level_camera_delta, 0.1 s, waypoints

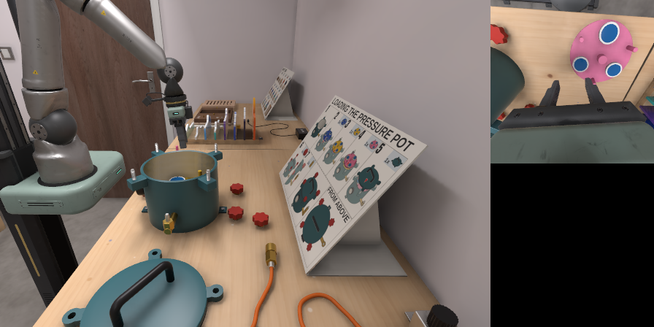R -204 294 809, 10 100 -3, -15 4 99, 50. Base. Camera 396, 0 42 91, 100 -1 0

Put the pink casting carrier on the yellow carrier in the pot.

R482521538501484506500
